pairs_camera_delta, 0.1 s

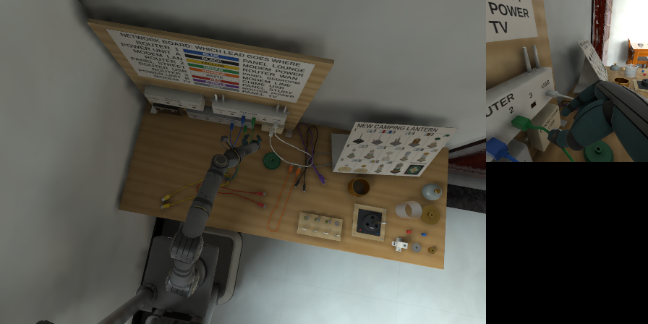R 42 -105 1176, 13 -62 77, 99 10 -9, 16, tips 14 19 104, 13 58 105, 5 37 61. Base. Camera 1356, 1 -19 -98

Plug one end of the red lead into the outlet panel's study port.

position x=-6 y=+30 z=-22 rotation rx=-0.3 ry=-0.2 rz=+0.1 grip=-2 thumb thumb_x=+0 thumb_y=+2 thumb_z=+1 index index_x=+0 index_y=+1 index_z=+0 middle middle_x=+0 middle_y=-1 middle_z=+1 | base forward=+0 left=+0 turn_left=+0.0
